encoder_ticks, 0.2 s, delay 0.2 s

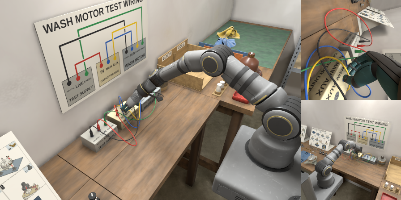R joints 10 61 0 69 -110 -40 26, 666 5 78, 55 -8 -83, 16 99 1, 8, tips 13 31 103, 18 50 104, 4 52 104. Torso joints 596. Base. Camera 109 621 742, 46 -66 -60, -83 -56 0
2161,2740,2050,2837,792,1588,2339,8,13,31,103,18,50,104,4,52,104,596,0,0,2048

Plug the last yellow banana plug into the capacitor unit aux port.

2161,2739,2051,2838,792,1588,2338,8,13,29,105,18,49,105,4,49,105,596,0,0,2048
